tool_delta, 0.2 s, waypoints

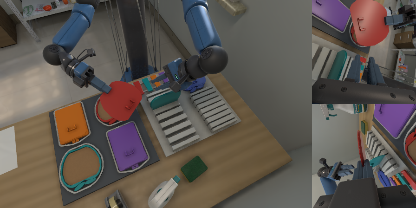R -190 527 357, 82 38 -43, -32 92 21, 5. L 4 498 364, -68 72 17, -46 -59 66, 20. Base. Camera 741, 0 87 49, 100 0 0

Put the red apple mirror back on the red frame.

R496535496480521516495 L480484512524480512500 B500500500
